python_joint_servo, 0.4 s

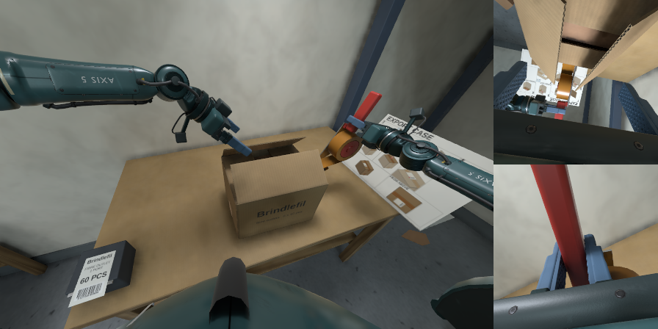R joints 32 73 -37 97 -43 -5 -44, 613 -413 341, 98 22 -1, 20 -93 -29, 22. L joints 115 29 -113 94 -48 40 150, 510 -16 349, 15 -66 -74, 98 22 0, 110. Torso joints 483. Base. Head -4 41. Camera 114 -7 598, 75 -5 -66, -7 -100 0
right.servo_j([0.558, 1.282, -0.651, 1.687, -0.759, -0.079, -0.765])
right.gripper.move(0.022)
left.servo_j([2.013, 0.510, -1.970, 1.636, -0.841, 0.702, 2.612])
left.gripper.move(0.110)
torso.move(0.483)
base.move(0.000, 0.000, 0.000)
head.move(-0.070, 0.717)

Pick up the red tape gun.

right.servo_j([0.560, 1.286, -0.654, 1.692, -0.755, -0.083, -0.765])
right.gripper.move(0.001)
left.servo_j([2.015, 0.499, -1.977, 1.630, -0.846, 0.693, 2.627])
